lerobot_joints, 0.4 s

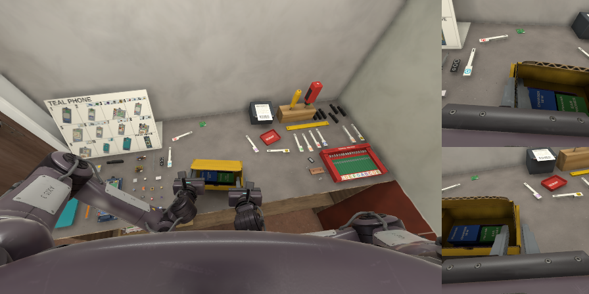R joints 21 31 -103 103 83 -48 24, 389 -84 918, 85 -3 -53, -1 -100 4, 22. L joints 54 28 -137 98 72 -65 66, 436 117 897, 86 0 -52, 1 -100 2, 2. Torso joints 884. Base. Head 0 57. Camera 122 1 1581, 54 0 -84, 0 -100 0
{"right_j1.pos": 21.4, "right_j2.pos": 30.7, "right_j3.pos": -103.0, "right_j4.pos": 103.0, "right_j5.pos": 83.0, "right_j6.pos": -47.8, "right_j7.pos": 24.3, "right_grip.pos": 20, "left_j1.pos": 53.6, "left_j2.pos": 28.4, "left_j3.pos": -137.5, "left_j4.pos": 97.8, "left_j5.pos": 72.5, "left_j6.pos": -64.5, "left_j7.pos": 65.9, "left_grip.pos": 2, "t1.pos": 883.5, "forward.pos": 0.0, "left.pos": 0.0, "turn_left.pos": 0.0, "pan.pos": 0.0, "tilt.pos": 57.3}

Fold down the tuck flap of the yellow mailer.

{"right_j1.pos": 24.0, "right_j2.pos": 55.9, "right_j3.pos": -104.2, "right_j4.pos": 116.2, "right_j5.pos": 56.3, "right_j6.pos": -25.9, "right_j7.pos": 20.9, "right_grip.pos": 20, "left_j1.pos": 53.6, "left_j2.pos": 29.6, "left_j3.pos": -135.8, "left_j4.pos": 98.7, "left_j5.pos": 67.6, "left_j6.pos": -65.4, "left_j7.pos": 67.7, "left_grip.pos": 0, "t1.pos": 882.4, "forward.pos": 0.0, "left.pos": -0.1, "turn_left.pos": 0.0, "pan.pos": 0.1, "tilt.pos": 57.3}
